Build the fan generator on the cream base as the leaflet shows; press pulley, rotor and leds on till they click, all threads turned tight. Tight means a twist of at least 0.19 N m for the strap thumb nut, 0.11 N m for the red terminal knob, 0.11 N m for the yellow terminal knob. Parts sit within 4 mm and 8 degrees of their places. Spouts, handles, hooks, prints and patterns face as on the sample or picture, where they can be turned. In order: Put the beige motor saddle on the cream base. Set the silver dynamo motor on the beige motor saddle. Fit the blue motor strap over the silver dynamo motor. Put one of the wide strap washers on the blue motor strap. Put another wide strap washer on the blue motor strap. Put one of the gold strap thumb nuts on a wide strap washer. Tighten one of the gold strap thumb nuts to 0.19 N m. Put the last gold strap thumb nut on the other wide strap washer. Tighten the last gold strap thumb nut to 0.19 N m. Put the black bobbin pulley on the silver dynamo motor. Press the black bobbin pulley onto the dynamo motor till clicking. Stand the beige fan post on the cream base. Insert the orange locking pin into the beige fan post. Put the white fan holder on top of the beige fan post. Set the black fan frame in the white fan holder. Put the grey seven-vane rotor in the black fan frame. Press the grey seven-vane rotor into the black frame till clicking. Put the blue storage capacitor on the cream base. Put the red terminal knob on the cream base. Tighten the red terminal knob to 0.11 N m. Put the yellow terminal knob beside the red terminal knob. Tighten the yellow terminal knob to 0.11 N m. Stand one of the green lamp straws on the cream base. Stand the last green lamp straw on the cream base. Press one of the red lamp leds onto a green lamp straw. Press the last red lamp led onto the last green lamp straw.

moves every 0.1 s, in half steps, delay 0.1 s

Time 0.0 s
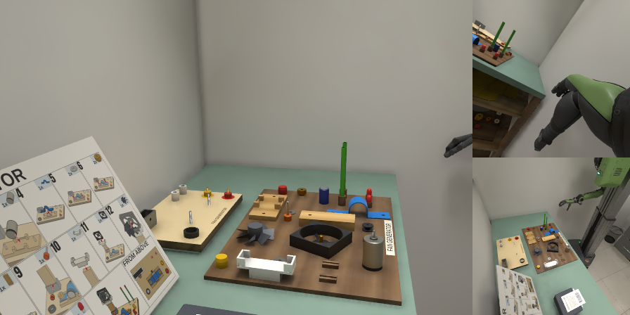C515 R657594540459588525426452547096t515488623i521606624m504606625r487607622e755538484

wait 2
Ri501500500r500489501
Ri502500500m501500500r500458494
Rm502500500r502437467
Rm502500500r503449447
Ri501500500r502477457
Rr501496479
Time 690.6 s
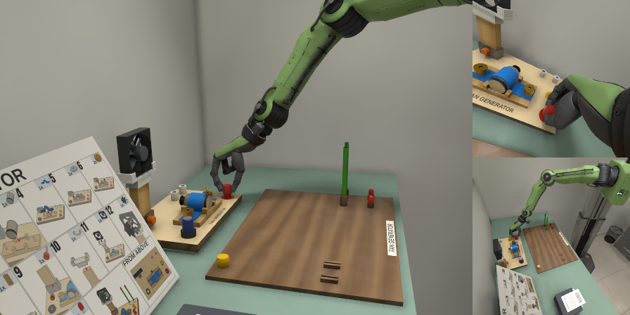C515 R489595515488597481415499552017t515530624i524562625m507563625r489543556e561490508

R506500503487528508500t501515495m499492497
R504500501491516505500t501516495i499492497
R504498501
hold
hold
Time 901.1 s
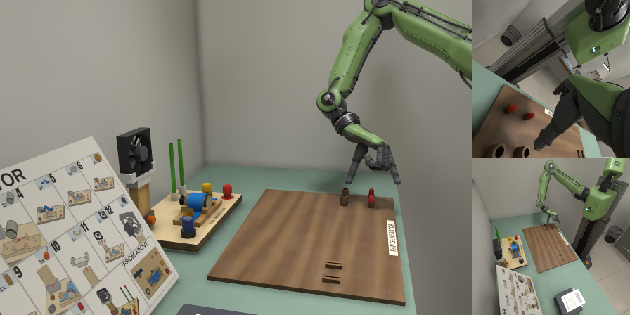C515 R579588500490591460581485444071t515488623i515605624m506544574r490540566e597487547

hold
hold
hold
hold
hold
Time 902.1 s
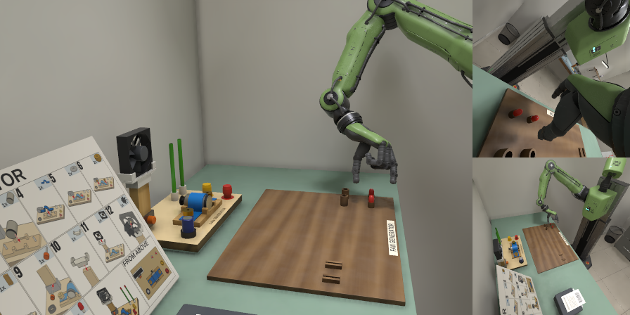C515 R580588501490591461581485443047t515505625i515591626m506544574r490540566e598487548

Rt500513500i500489500
Rt500511500i500488500
Rt500509500i500488500
Rt501500500i500495500
Rt500503499i500495499m500500499r500500499
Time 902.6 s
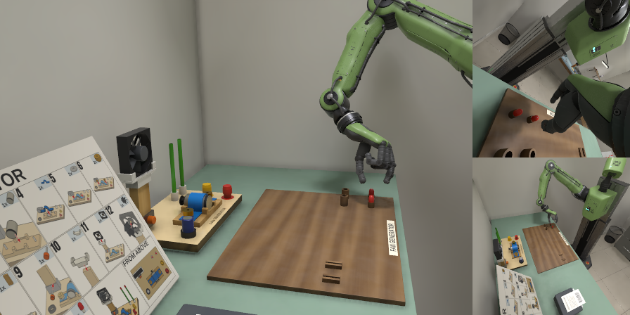C515 R580588501490591461581485443025t515519625i515575625m506544574r490540566e598487548

Rt500500499i500498500m500499500r500500499
Rt500504500i500495500m500500501r500499500
Rt500499500i500501500m500500501r500500501
Rt500505500i500495500m500500499r500500499
Rt500501500i500498500m500501500r500501500
Rt500503500i500497500m500500499
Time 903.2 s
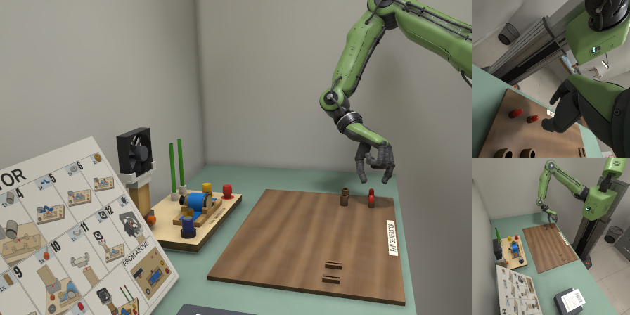C515 R580588501490591461581485443018t515524624i515570625m506544574r490541566e598487548

Rt500499500m500500501r500500501
Rt500506499i500493499m500500499r500500499
R500504498t500501500i500498500m500500501r500499500
R501516496503502505500t500500501i500501500
R499528496505504509500m500500501r500500501
R499534496505504511500
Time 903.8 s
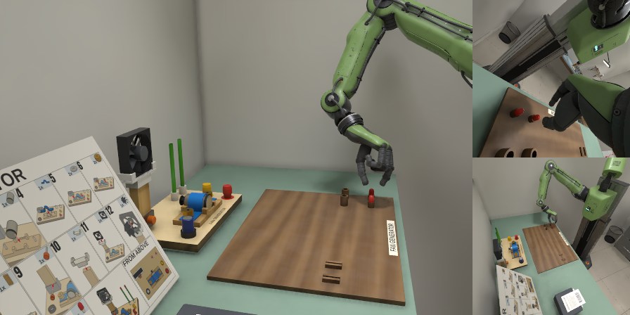C515 R579591500486592463580488441017t515524625i515569625m506543574r490540566e597488548

R499534494504504513500t500499500
R499530494506502513500
R499524496507502511500
R501520496505502509500
R500514498503502506500
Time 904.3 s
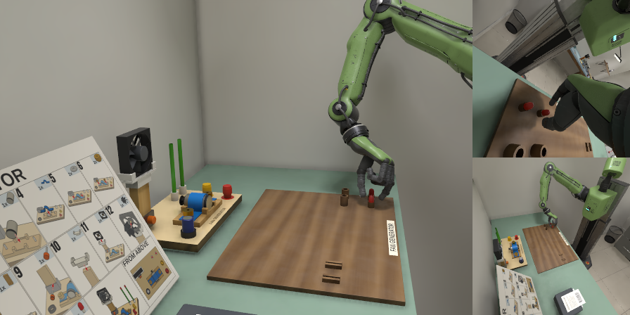C515 R579598499476592467579499439018t515524625i515569625m506543574r490540566e596490548

hold
hold
Rt500504500i500499500
Rt500506500i500496500
R500500500t500506500
Rt500505500i500496500
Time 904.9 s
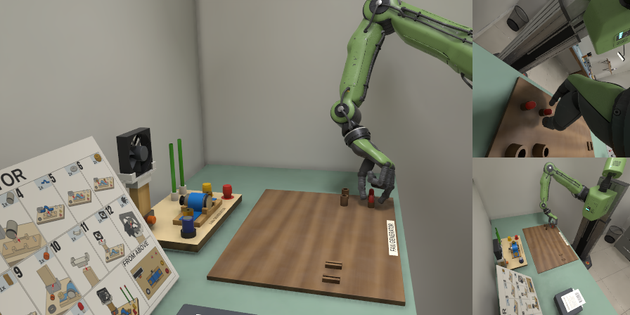C515 R579599499475591468579500439013t515528625i515567625m506543574r490540566e596490548

Rt500505500i500496500
Rt500505500i500496500
Rt500505500i500496500
Rt500505500i500496500
Rt500500499i500496500
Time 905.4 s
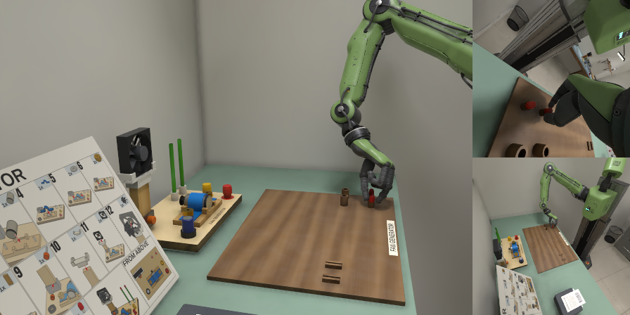C515 R579599499475591468579500439003t515534625i516561625m506543574r490540566e596490548

Ri500496500
Rt500504499i500498500
Rt501512497i501493497m500500498r500500498
Rt501518495i502487495m500500497r500500497
Rt502519494i503484494m500500497
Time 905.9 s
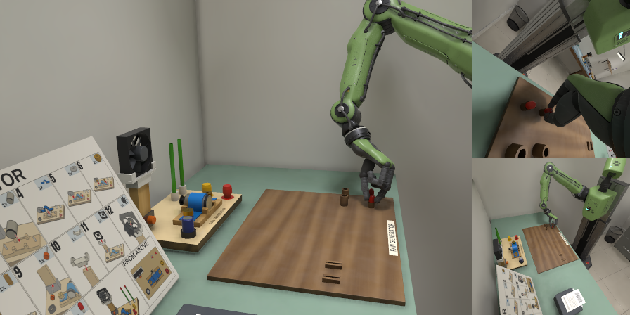C515 R579599499475591468579500439000t515536624i516559625m506544573r490540565e596490548

Rm500500497r500500497
Rm500500497r500500497
Rm500500497
Rm500500497r500500497
hold
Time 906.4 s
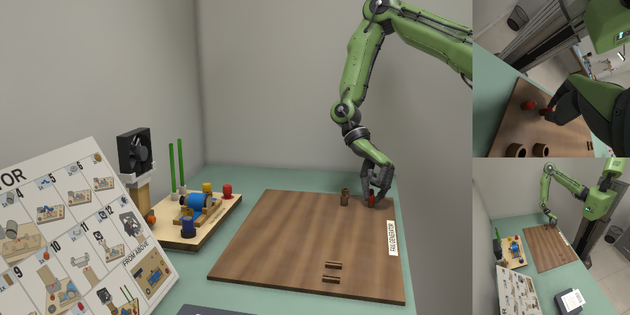C515 R579599499475591468579500439000t514536624i516559625m506544568r490540560e596490548

Rt503518494m500500497r500501497
R500496500500494500500
R500492500500486500500m500500497r500501498
R498488500500480500500
R498486500500478498500
R498484500500480498500m500501498r500501499
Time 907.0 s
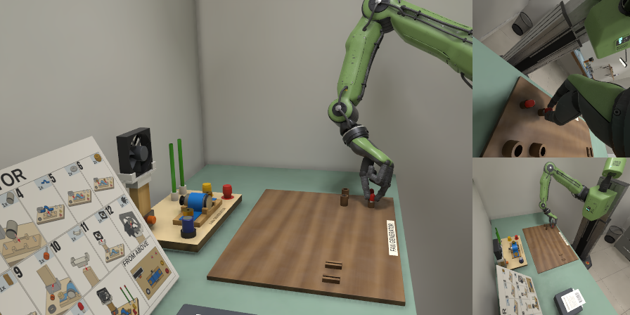C515 R579597499479591465585500447000t515537624i516559625m507544564r490542557e593488544

R498484500498484498500
R498488502498490498500
R500494502
hold
hold
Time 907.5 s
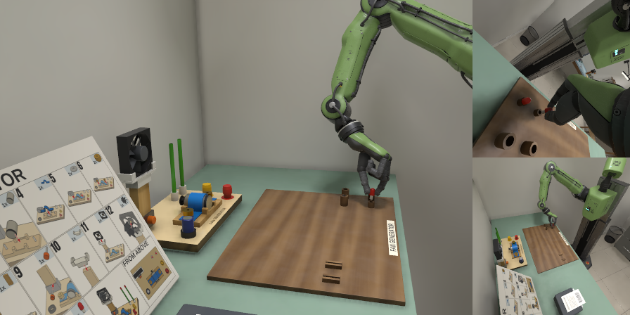C515 R578595499484592463590498456000t515537624i516559625m507545563r490542556e591486541

R500480498499500496500t504517494r500501499
R500462500497500494500
R498456500497500492500
R500462500497498492500
R500476500
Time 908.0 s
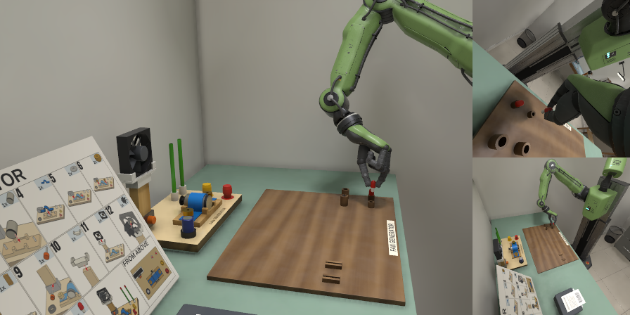C515 R579588499489592461590493456000t516537625i516559625m507545563r490543555e594483541

hold
hold
hold
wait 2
R500502500
hold
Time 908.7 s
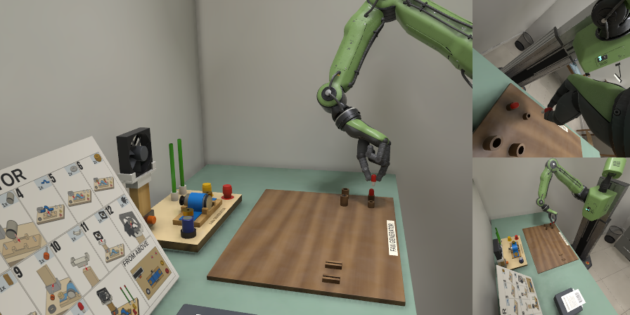C515 R579586499490591461590491457000t516537625i516559625m507545563r490543555e595482541

hold
hold
B500500503
B500500515
B500500531
B500500548
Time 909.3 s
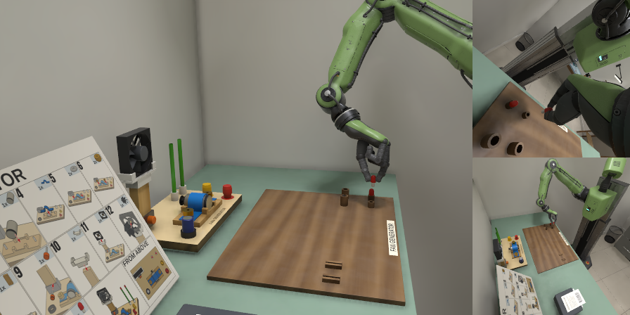C515 R577586496491591460592491461000t516537625i516559625m507545563r490543555e591482538

B500500560
B500500570
B500500573
B500500574
B499500569
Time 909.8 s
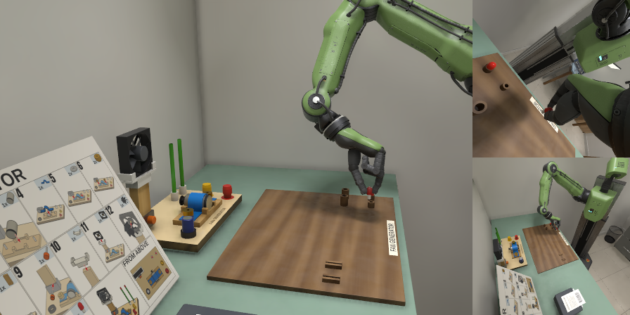C515 R568586473501591460598491484000t516537625i516559625m507545563r490543555e572482517

B499500562
B500500550
B500500536
B500500518
hold
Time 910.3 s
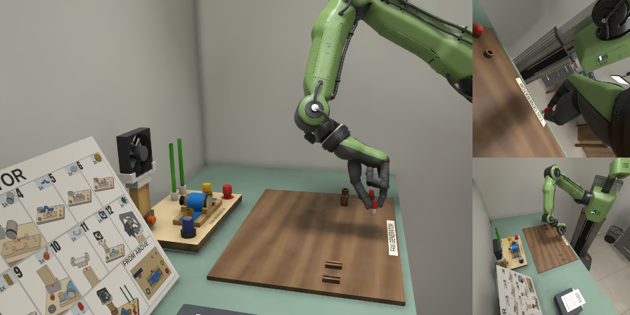C515 R566586456508592460600491500000t516537625i516559625m507545563r490543555e563482501

hold
hold
R498500500
hold
hold
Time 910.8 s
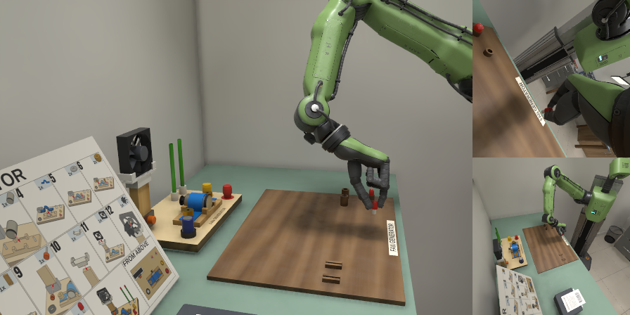C515 R566586457508591460600491500000t516537625i516559625m507545563r490543555e563482501

hold
R500498500
R500494500
R500494500e500494500
hold
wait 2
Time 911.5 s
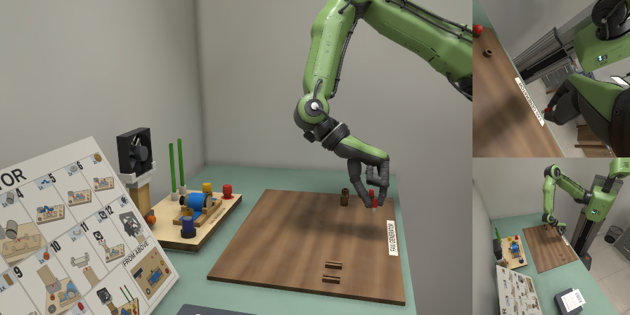C515 R566585457508591460600491500000t516537625i516559625m507545563r490543555e562482501

hold
R489494505494510499500
R477492509488518496500e508522558
R466490515483526494500
R463490519479530493500
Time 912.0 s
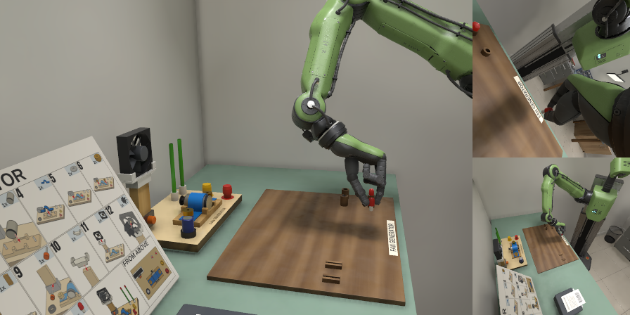C515 R563584458506589455599489492000t516537625i516559625m507545563r490543555e564486511

R463486521477532495500
R465490521476530497500
R465490521474528496500
R465490521472528498500
R467492522472528500500
